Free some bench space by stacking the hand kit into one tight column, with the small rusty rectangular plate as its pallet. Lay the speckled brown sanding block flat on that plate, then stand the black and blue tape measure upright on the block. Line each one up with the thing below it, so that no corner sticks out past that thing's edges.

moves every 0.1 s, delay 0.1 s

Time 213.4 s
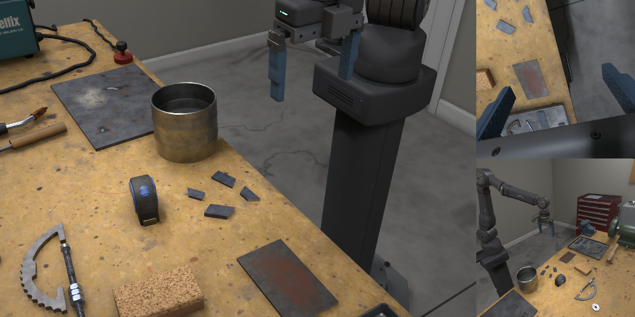C536 R525582407500600500584500554110

hold
R496504495500505500500
R489510488500513500500
R483514484500518500500
R481516482500519500500
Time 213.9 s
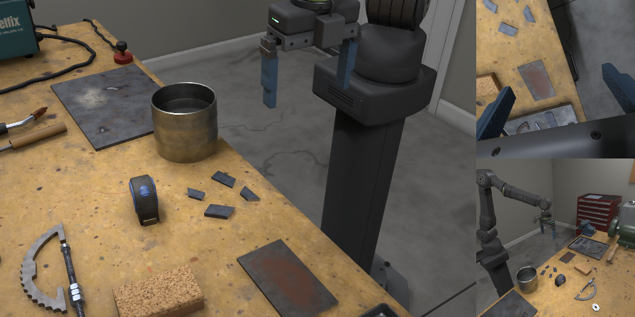C536 R522585404500600500590500543110

R482516482500519500500
R482516482500520500500
R483514483500519500500
R482515482500519500500
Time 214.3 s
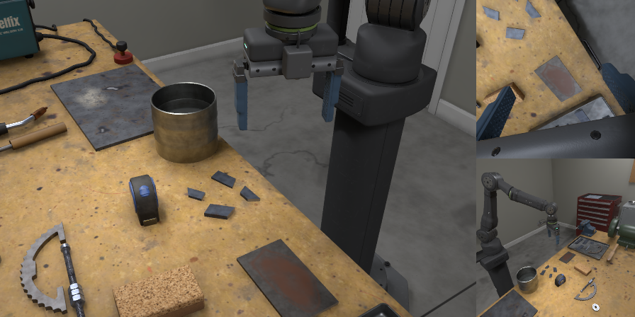C536 R515591396500600500599500515110

R483515482500519500500
R483516482499519500500
R483516482499519500500
R482515482500520501500
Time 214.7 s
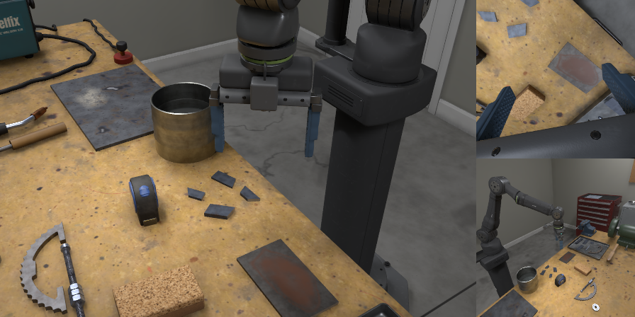C536 R507598389501600500599499487110

R482515482500520501500
R482515483500519500500
R482515483500519500500
R482516482500519500500
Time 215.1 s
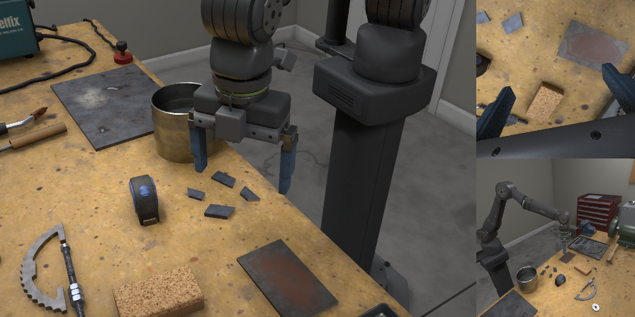C536 R500604381500600501591500459110

R483515482499519500500
R482516482499520500500
R482515482500519500500
R482516482500519500500
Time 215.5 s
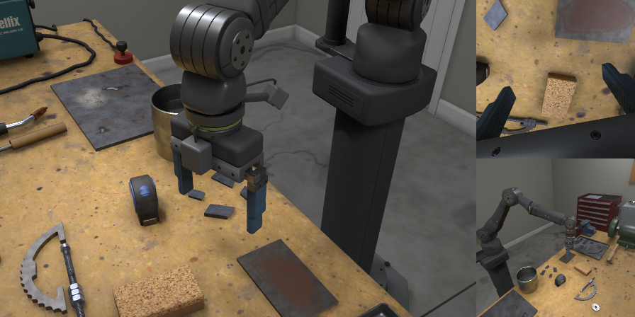C536 R492611373501600500576500435110

R483516482500519501500
R482515482500519501500
R483515482500519500500
R483515483499519500500
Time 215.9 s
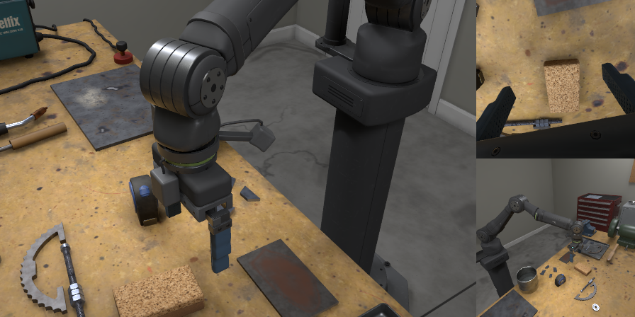C536 R485617366500600501554500416110

R488511488499514500500
R494505495
hold
hold
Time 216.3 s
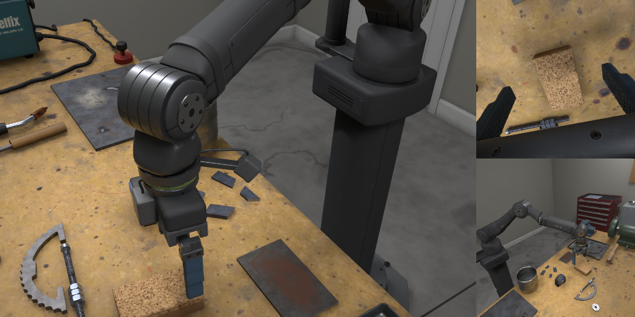C536 R481621361500600500540500408110

R498501499500500500478
R490508496500499500500
R483518492500498500500
R482529492
R488533495500499501500
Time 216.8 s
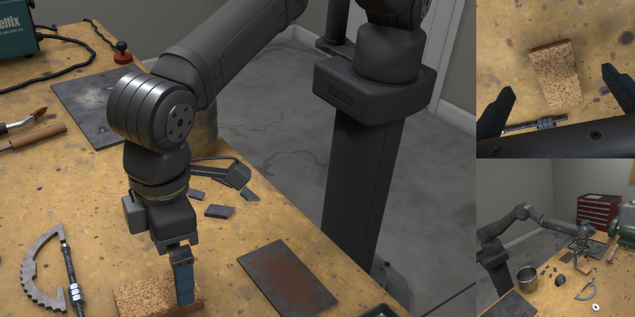C536 R477625360501600500542500409100

R494529497
R498520499
R499511499500500500500
R500504500
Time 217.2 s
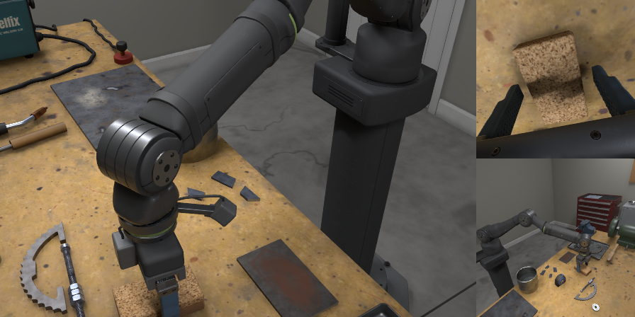C536 R473636358500600500542500409088

hold
R500500500500500500460
R500500500500500500460
R500500500500500500460
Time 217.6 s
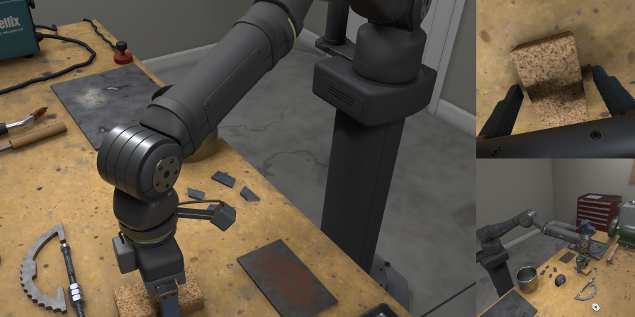C536 R473637358500600500542500409088

hold
R500500500500500500460
R500500500500500500490
R500500500500500500490
R500500500500500500490
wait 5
R503485501
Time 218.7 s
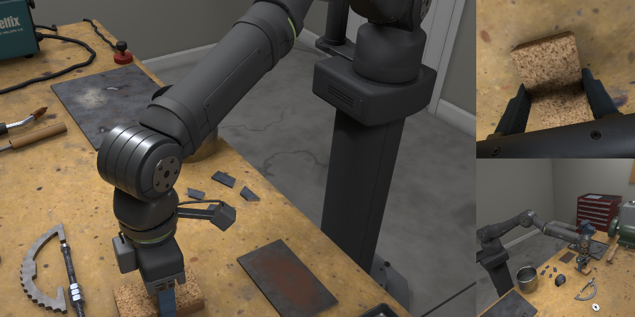C536 R473637358500600500542500409061

R506471502500501500500
R510468502500507500500
R513477503500514500500
R515481504500517500500
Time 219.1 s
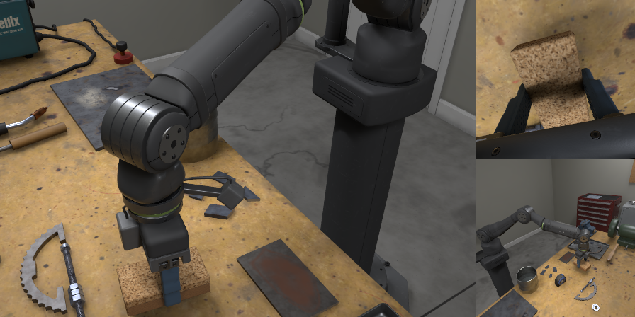C536 R476627359500600500536500407061

R516483504500518500500
R517486504500519500500
R518489504500519500500
R520491505500519499500
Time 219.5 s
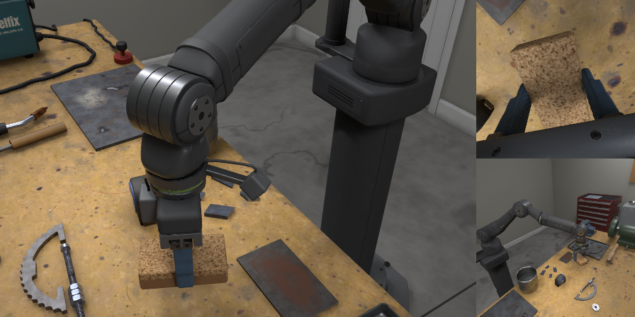C536 R483621361500600500509500400061

R521491505500519499500
R521493505500519500500
R521495505500518500500
R523497505500519500500
